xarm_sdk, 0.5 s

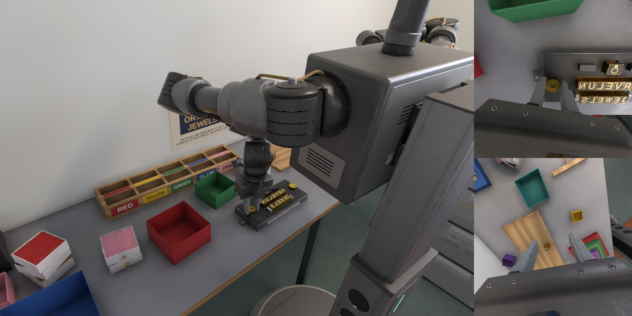R 396 -448 192, 0 0 -100, -100 8 0, 60. L 261 169 48, 0 0 -100, -13 -99 0, 26. Base. Camera -267 629 703, 67 -49 -55, -57 -82 4
right.set_servo_cartesian([396.4, -447.7, 192.3, -179.8, 0.0, -94.6])
right.set_gripper_position(467)
left.set_servo_cartesian([260.9, 169.0, 47.5, -179.9, -0.1, -7.7])
left.set_gripper_position(204)
base.move(0.0, 0.0, 0.0)

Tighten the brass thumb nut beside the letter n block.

right.set_servo_cartesian([396.2, -447.8, 192.3, -179.8, 0.0, -94.6])
left.set_servo_cartesian([260.0, 168.8, 47.5, -179.9, -0.1, -7.7])
left.set_gripper_position(320)
base.move(0.1, 0.0, 0.0)
